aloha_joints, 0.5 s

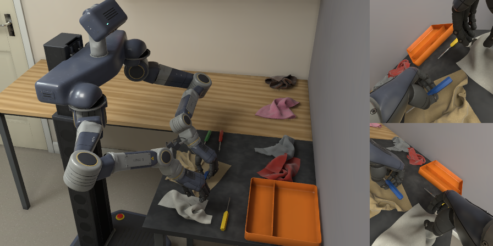R joints 63 89 -114 116 46 -38 63, 447 -169 73, -1 14 -99, 97 26 3, 27, tips 15 26 124, 21 68 125, 4 68 125, -13 69 121, -27 71 109. L joints 24 65 -103 105 24 -76 84, 447 -3 34, 3 -4 -100, -99 15 -3, 12, tips 17 -33 124, 21 -61 126, 4 -60 125, -13 -55 121, -28 -56 110. Torso joints 536. Base. Camera 761 -1295 1129, -25 81 -54, 96 29 -1
[0.411, 1.143, -1.801, 1.834, 0.422, -1.328, 1.469, 0.13, 0.017, -0.033, 0.124, 0.021, -0.061, 0.126, 0.004, -0.060, 0.125, -0.013, -0.055, 0.121, -0.028, -0.056, 0.110, 1.098, 1.549, -1.997, 2.031, 0.796, -0.666, 1.108, 0.29, 0.015, 0.026, 0.124, 0.021, 0.068, 0.125, 0.004, 0.068, 0.125, -0.013, 0.069, 0.121, -0.027, 0.071, 0.109, 0.536, 0.000, 0.000, 0.000]

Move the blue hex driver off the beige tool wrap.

[0.515, 1.197, -1.794, 1.888, 0.478, -1.294, 1.415, 0.00, 0.018, -0.056, 0.116, 0.021, -0.047, 0.121, 0.004, -0.054, 0.123, -0.013, -0.053, 0.120, -0.028, -0.055, 0.110, 1.098, 1.552, -1.996, 2.032, 0.799, -0.666, 1.108, 0.29, 0.015, 0.025, 0.124, 0.021, 0.068, 0.125, 0.004, 0.067, 0.125, -0.013, 0.069, 0.121, -0.027, 0.071, 0.109, 0.535, 0.000, 0.000, 0.000]
